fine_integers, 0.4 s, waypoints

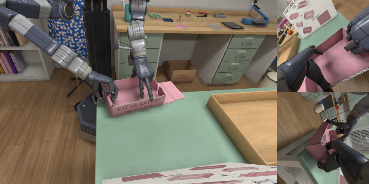R 522 -113 831, 46 8 -88, -2 100 8, 29, tips 15 24 125, 23 68 125, 7 68 125, -9 41 65, -22 39 59. L 516 37 854, -3 0 -100, -100 2 3, 96, tips 14 32 113, 24 -106 124, 5 -153 101, -10 -40 66, -22 -39 59. Base. Camera 1032 -237 1310, -68 36 -64, 41 91 8
52213,-11305,83077,-33,26581,1147,2924,1483,2420,12451,2341,6849,12497,660,6838,12509,-941,4050,6512,-2155,3937,5930,51643,3735,85377,21880,-22230,-332,9600,1417,3175,11331,2370,-10587,12426,489,-15346,10136,-990,-4016,6604,-2166,-3870,5916,0,0,0

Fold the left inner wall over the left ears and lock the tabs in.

52287,-11372,83382,86,26658,663,2820,1433,2454,12432,2359,6730,12488,668,6841,12507,-1017,4036,6867,-2136,3934,5931,51109,3745,84789,21557,-21904,-1047,9600,1413,2911,11542,2367,-10587,12434,385,-15230,10372,-1019,-4029,6667,-2145,-3871,5918,0,3,-1
